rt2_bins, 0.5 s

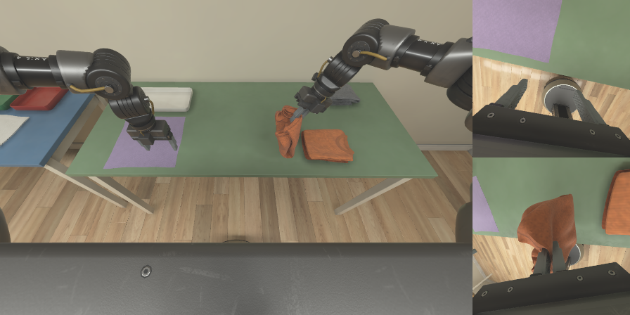R 587 -220 232, -3 38 -92, 11 -92 -38, 6. L 489 272 194, 5 0 -100, -1 -100 0, 90. Base. Head 0 57. Camera 120 -1 696, 54 0 -84, 0 -100 0

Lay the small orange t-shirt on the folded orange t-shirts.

0 128 117 128 134 131 110 243 128 128 128 128 128 128 47 128 128 128 128 128
